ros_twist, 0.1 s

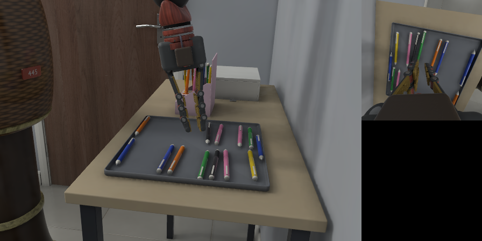R 646 13 89, 21 0 -98, -86 -48 -19, 17. Base. Camera 893 -656 347, -36 87 -34, 92 39 2

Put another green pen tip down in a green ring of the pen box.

twist: {linear: {x: 0.112, y: -0.161, z: -0.052}, angular: {x: 0.08, y: 0.53, z: -0.64}}
gripper: {position: 0.017}
cmd_vel: {linear: {x: 0.000, y: 0.000}, angular: {z: 0.00}}
